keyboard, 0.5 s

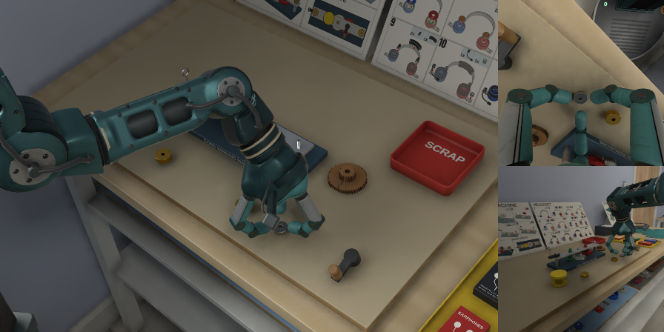R -35 868 697, 0 100 0, -83 0 56, 31, tips 0 -24 136, 21 12 136, -20 12 136. Base. Camera 894, -7 72 69, 100 9 0

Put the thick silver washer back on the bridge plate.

> d1 f12 x1 thumb 0 1 0 index -1 0 0 middle 1 -1 0
